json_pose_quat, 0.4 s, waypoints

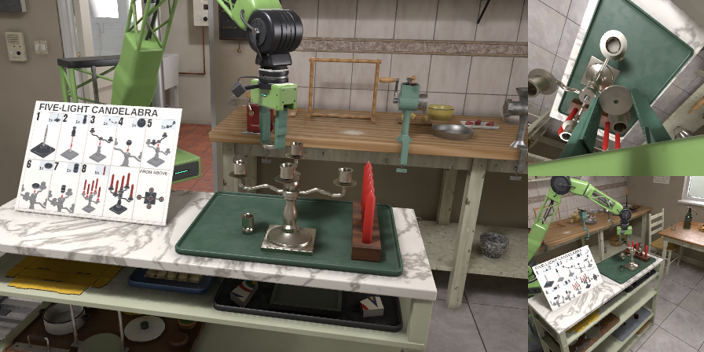R 836 -3 223, 0 0 -100, -99 12 0, 48. Base. Camera 1585 -669 511, -71 61 -34, 65 76 1
{"arm": {"position": [0.836, -0.003, 0.223], "rotation": [0.001, 0.665, -0.747, -0.001], "gripper": 0.048}, "base": [0.000, 0.000, 0.000]}

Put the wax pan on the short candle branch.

{"arm": {"position": [0.874, 0.009, 0.217], "rotation": [-0.003, 0.705, -0.709, -0.001], "gripper": 0.042}}
